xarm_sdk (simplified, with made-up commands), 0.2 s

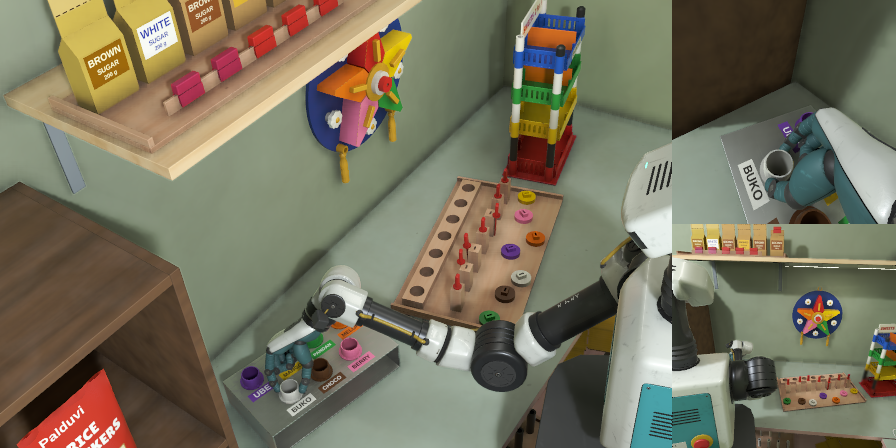R 633 -24 89, -11 46 -88, 98 22 -1, 21, tips 16 21 124, 15 69 126, 7 45 62, -10 43 56, -22 42 51. Base. Camera 119 746 1250, 33 -69 -65, -93 -35 -10
arm.set_servo_cartesian([633.5, -24.3, 89.2, -179.6, -27.9, 102.5])
arm.set_gripper_position(188)
arm.move_thumb(15.7, 20.6, 124.5)
arm.move_index(15.1, 68.9, 125.8)
arm.move_middle(6.9, 44.7, 62.4)
arm.move_ring(-10.4, 42.5, 55.6)
arm.move_little(-22.0, 41.5, 50.7)
base.move(0.0, 0.0, 0.0)

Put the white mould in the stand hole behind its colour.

arm.set_servo_cartesian([633.4, -24.3, 97.1, -179.5, -27.9, 102.5])
arm.set_gripper_position(244)
arm.move_thumb(15.2, 15.1, 124.5)
arm.move_index(15.1, 75.5, 125.8)
arm.move_middle(6.9, 44.2, 63.8)
arm.move_ring(-10.6, 42.1, 56.5)
arm.move_little(-21.6, 41.5, 50.6)
base.move(0.0, 0.1, 0.0)
